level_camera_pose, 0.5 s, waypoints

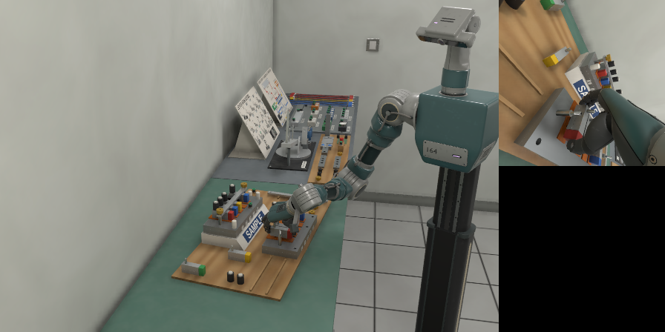R 100 885 1585, 16 88 46, -94 0 35, 71, tips 15 5 124, 24 90 125, 7 90 125, -10 43 56, -22 42 51. Base. Camera 959, 0 38 93, 100 1 0
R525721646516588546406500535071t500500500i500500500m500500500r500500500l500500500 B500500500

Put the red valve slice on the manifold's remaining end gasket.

R525723646516588545406499535056t501522499i499490500m499489499l501499501
